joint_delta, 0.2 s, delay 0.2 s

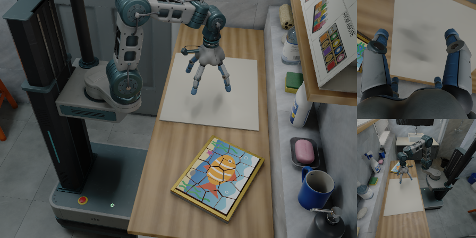R joints 38 -67 3 112 0 65 -34, 477 55 154, 0 0 -100, 46 89 0, 160, tips 0 -94 158, 94 0 157, 0 93 158, -94 0 157. Torso joints 512. Base. Camera 537 -1071 1047, -11 70 -71, 99 17 2

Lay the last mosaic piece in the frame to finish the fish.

done
